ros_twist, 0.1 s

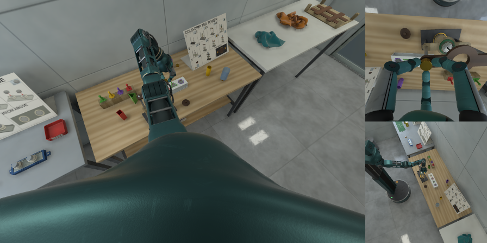R 624 132 292, 0 0 -100, -12 99 0, 27, tips 0 -22 152, 19 11 151, -18 10 151. Base. Camera 91 3 883, 43 2 -90, 6 -100 0

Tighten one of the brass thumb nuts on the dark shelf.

twist: {linear: {x: -0.003, y: -0.003, z: 0.000}, angular: {x: 0.02, y: 0.01, z: 1.96}}
gripper: {position: 0.033}
thumb: {thumb_x: 0.000, thumb_y: 0.000, thumb_z: 0.000}
index: {index_x: 0.000, index_y: 0.000, index_z: 0.000}
middle: {middle_x: 0.000, middle_y: 0.000, middle_z: 0.000}
cmd_vel: {linear: {x: 0.000, y: 0.000}, angular: {z: 0.00}}
